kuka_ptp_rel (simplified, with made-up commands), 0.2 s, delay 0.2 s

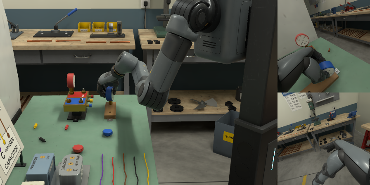R joints -64 31 44 144 -120 40 -111, 337 -377 287, 62 45 -64, 49 -86 -12, 96, tips 17 -13 122, 29 106 123, 6 107 125, -18 107 121. L joints 5 25 -31 103 -8 -65 85, 573 188 86, 21 -28 -94, -79 -61 0, 21, tips 17 -26 123, 25 -64 125, 6 -64 124, -14 -63 121. Torso joints 780. Base. Camera -709 1114 671, 71 -61 -35, -65 -76 0

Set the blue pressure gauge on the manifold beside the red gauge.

R: PTP_REL {A1 0.04, A2 0.00, A3 0.00, A4 0.05, A5 -0.08, A6 0.06, A7 0.07}
L: PTP_REL {A1 0.34, A2 0.25, A3 0.64, A4 1.97, A5 0.89, A6 -2.05, A7 -0.88}
L: GRIP(6.4)
